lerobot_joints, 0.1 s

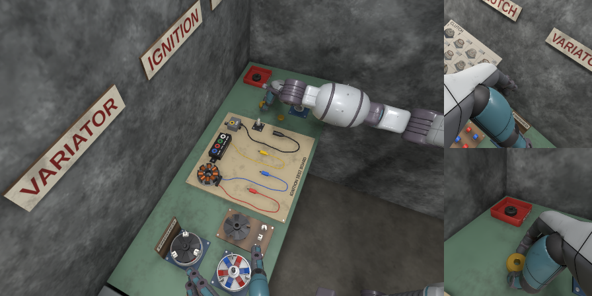R joints 9 45 11 91 8 -75 100, 582 -759 24, 43 -3 -90, -9 -100 -1, 22, tips 21 28 153, 22 88 154, 9 54 90. L joints 26 17 -25 137 5 -75 91, 597 5 315, 47 -75 -47, -86 -52 -3, 119, tips 21 13 152, 30 -130 154, 6 -130 154. Torso joints 554. Base. Camera 537 133 921, 17 -56 -81, -98 -20 -7
{"right_j1.pos": 8.9, "right_j2.pos": 45.5, "right_j3.pos": 11.1, "right_j4.pos": 91.3, "right_j5.pos": 8.0, "right_j6.pos": -74.7, "right_j7.pos": 99.7, "right_grip.pos": 19, "right_thumb_x.pos": 21.3, "right_thumb_y.pos": 28.3, "right_thumb_z.pos": 153.1, "right_index_x.pos": 22.3, "right_index_y.pos": 87.9, "right_index_z.pos": 154.4, "right_middle_x.pos": 8.7, "right_middle_y.pos": 54.0, "right_middle_z.pos": 89.6, "left_j1.pos": 25.6, "left_j2.pos": 17.2, "left_j3.pos": -24.6, "left_j4.pos": 137.5, "left_j5.pos": 5.2, "left_j6.pos": -75.4, "left_j7.pos": 91.1, "left_grip.pos": 100, "left_thumb_x.pos": 21.4, "left_thumb_y.pos": 13.5, "left_thumb_z.pos": 151.9, "left_index_x.pos": 29.9, "left_index_y.pos": -129.6, "left_index_z.pos": 153.6, "left_middle_x.pos": 5.8, "left_middle_y.pos": -130.1, "left_middle_z.pos": 154.5, "t1.pos": 553.6, "forward.pos": 0.0, "left.pos": 0.0, "turn_left.pos": 0.0}

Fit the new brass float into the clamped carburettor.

{"right_j1.pos": 8.6, "right_j2.pos": 46.5, "right_j3.pos": 12.6, "right_j4.pos": 93.7, "right_j5.pos": 9.2, "right_j6.pos": -77.2, "right_j7.pos": 98.8, "right_grip.pos": 6, "right_thumb_x.pos": 22.1, "right_thumb_y.pos": 37.5, "right_thumb_z.pos": 151.3, "right_index_x.pos": 23.2, "right_index_y.pos": 78.9, "right_index_z.pos": 152.6, "right_middle_x.pos": 8.7, "right_middle_y.pos": 54.0, "right_middle_z.pos": 85.6, "left_j1.pos": 25.6, "left_j2.pos": 17.2, "left_j3.pos": -24.6, "left_j4.pos": 137.5, "left_j5.pos": 5.2, "left_j6.pos": -75.4, "left_j7.pos": 91.1, "left_grip.pos": 100, "left_thumb_x.pos": 21.3, "left_thumb_y.pos": 13.5, "left_thumb_z.pos": 151.9, "left_index_x.pos": 29.9, "left_index_y.pos": -129.5, "left_index_z.pos": 153.6, "left_middle_x.pos": 5.8, "left_middle_y.pos": -130.0, "left_middle_z.pos": 154.5, "t1.pos": 553.6, "forward.pos": 0.0, "left.pos": -0.1, "turn_left.pos": 0.0}
